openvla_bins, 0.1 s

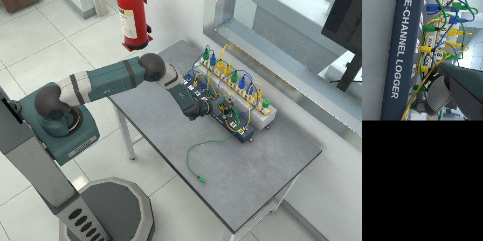R 239 -36 1545, 79 52 34, 38 -83 40, 13, tips 18 27 107, 17 68 108, 7 43 73. Base. Camera 2125, -1 -57 -82

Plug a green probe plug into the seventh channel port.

120 121 123 128 127 126 36 128 128 128 128 128 128 128 128 128 128 128 128
